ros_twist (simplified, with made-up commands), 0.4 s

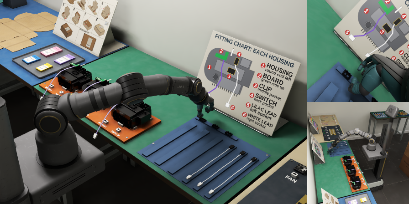R 660 -128 41, 0 0 -100, 100 0 0, 13, tips 14 21 90, 14 58 92, 5 36 62. Base. Camera -518 -1065 1079, 58 61 -55, 72 -69 -1

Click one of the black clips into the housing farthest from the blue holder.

twist: {linear: {x: 0.004, y: 0.019, z: -0.044}, angular: {x: 0.00, y: 0.00, z: 0.00}}
gripper: {position: 0.013}
thumb: {thumb_x: 0.000, thumb_y: 0.000, thumb_z: 0.000}
index: {index_x: 0.000, index_y: 0.000, index_z: 0.000}
middle: {middle_x: 0.000, middle_y: 0.000, middle_z: 0.000}
cmd_vel: {linear: {x: 0.000, y: 0.000}, angular: {z: 0.000}}
